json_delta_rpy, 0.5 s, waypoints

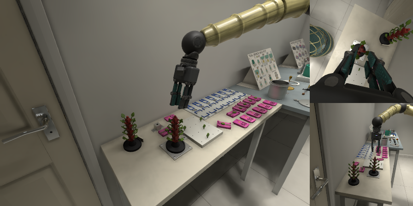R 772 83 225, -2 33 -94, 100 8 1, 30. Camera 400 473 506, 72 -52 -46, -61 -79 -7

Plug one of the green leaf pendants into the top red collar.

{"arm": {"position": {"x": 21.9, "y": -60.0, "z": -51.8}, "rotation": {"roll": 0.6, "pitch": 0.5, "yaw": 48.3}}}
